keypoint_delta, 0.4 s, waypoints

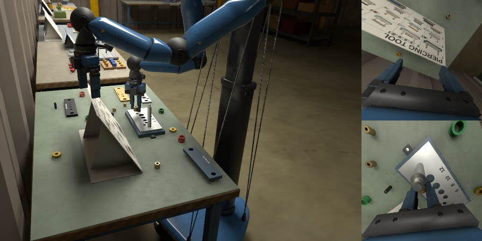R -196 613 1375, 1 100 1, 99 -1 -11, 24. L -290 365 941, 0 100 0, 61 0 -79, 94. Base. Camera 691, 2 44 90, 100 -5 0

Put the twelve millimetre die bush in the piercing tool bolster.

R529516505522500493474500503 L499500500 B500500500
